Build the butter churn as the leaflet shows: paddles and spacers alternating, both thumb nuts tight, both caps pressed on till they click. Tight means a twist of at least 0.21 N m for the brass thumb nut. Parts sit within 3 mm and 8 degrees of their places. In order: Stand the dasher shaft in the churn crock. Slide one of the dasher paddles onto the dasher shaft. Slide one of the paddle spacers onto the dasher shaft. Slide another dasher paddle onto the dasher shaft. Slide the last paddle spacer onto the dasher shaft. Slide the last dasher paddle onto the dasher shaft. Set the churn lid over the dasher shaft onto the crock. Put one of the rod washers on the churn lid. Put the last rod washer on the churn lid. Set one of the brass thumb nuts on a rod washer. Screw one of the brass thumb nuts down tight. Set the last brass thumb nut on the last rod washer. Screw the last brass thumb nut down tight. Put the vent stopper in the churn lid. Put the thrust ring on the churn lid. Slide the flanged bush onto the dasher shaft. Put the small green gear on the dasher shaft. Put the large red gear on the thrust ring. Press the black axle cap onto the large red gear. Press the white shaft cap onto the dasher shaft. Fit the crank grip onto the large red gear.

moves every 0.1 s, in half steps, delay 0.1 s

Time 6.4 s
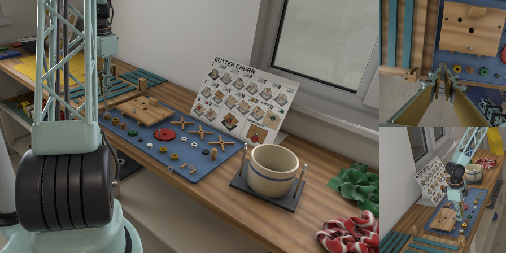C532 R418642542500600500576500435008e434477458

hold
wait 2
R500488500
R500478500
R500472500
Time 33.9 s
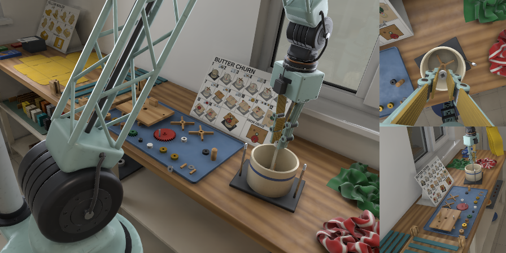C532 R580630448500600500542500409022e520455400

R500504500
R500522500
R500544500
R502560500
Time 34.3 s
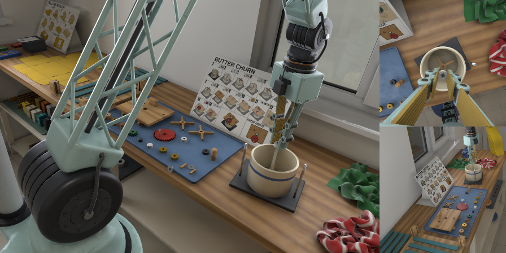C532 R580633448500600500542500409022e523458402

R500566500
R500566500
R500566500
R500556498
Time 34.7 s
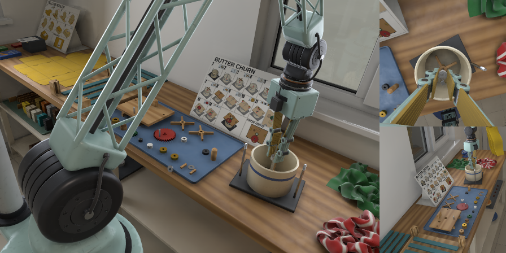C532 R580647448499600499542500409022e531465409

R500546500
R498530500
R500518500
hold
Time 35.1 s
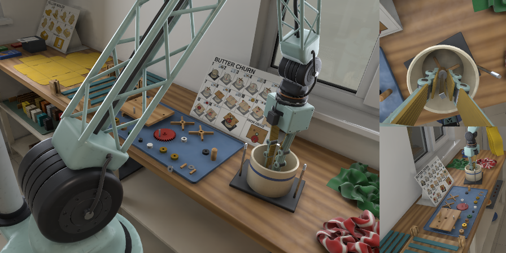C532 R580656448500600500541500409022e535469412

R500502500
hold
hold
R500502500500500500511
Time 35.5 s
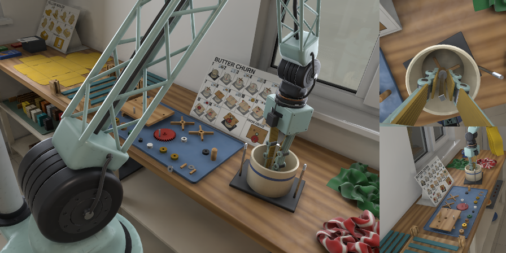C532 R580656448500600500541500409022e535469412

hold
hold
hold
hold
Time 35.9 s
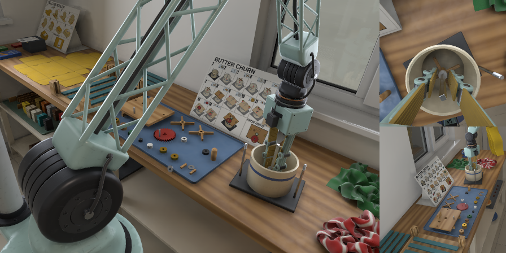C532 R580657448500600500541500409033e535469412

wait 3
R500478500
R500454500
R498426500
R500410500
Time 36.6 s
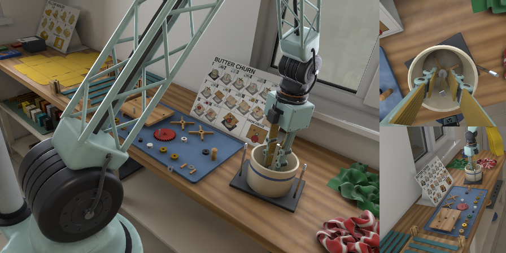C532 R580650448500600500541500409034e530464408

R500400500
R498398502
R486408520498498502500
R470422539498494502521
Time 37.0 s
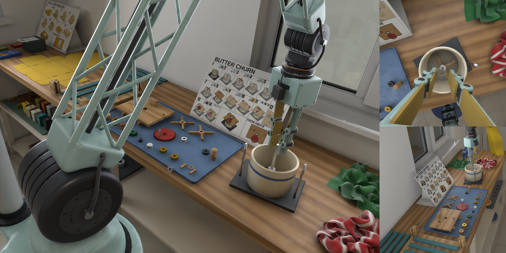C532 R579629449501600501542500409034e517454399

R454456563498492502500
R443490576498490502500
R438516585500488502500
R438528583500486502500
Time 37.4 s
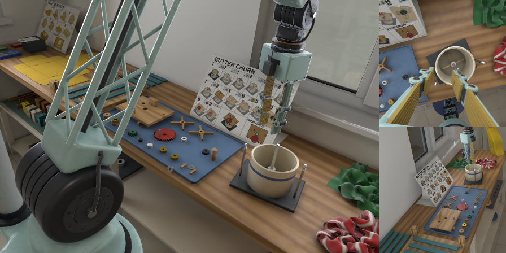C532 R569621462501600499547499412055e510453405

R440534580502484502500
R440540580502484502500
R440542579502486502500
R442544578504486502500
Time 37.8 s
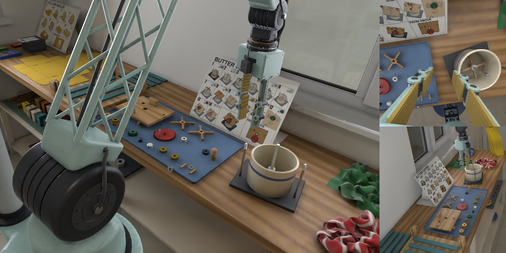C532 R556629479501600498557498418055e506458419

R442546578504484504500
R441544576504484504500
R442544578504484502500
R441544576504486502500
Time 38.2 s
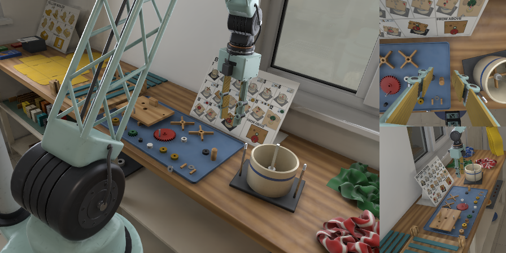C532 R543638496500600498566498425055e503465433

R440546579504486502500
R441548576504488502500
R447550572504488502500
R454554563504490502500
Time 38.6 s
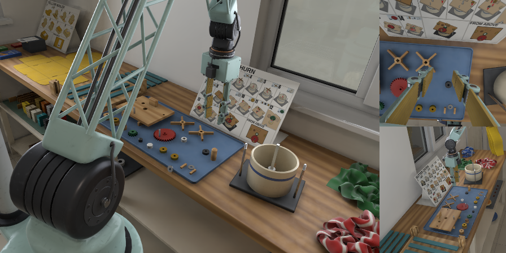C532 R532646510501600498572498431055e499471443

R465556548504494502500
R475552531504496502500
R487540515
R497528506
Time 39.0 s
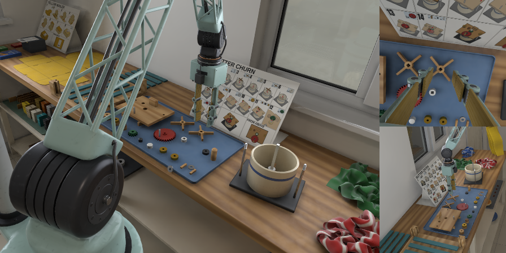C532 R523659521500600498576498435055e497481456

R500514502
hold
hold
hold
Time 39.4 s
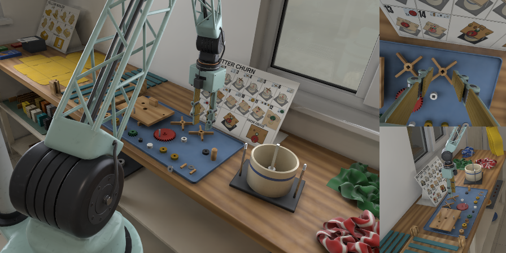C532 R523661521500600500576500435055e498482457

hold
R500514500
R500528500
R500534500
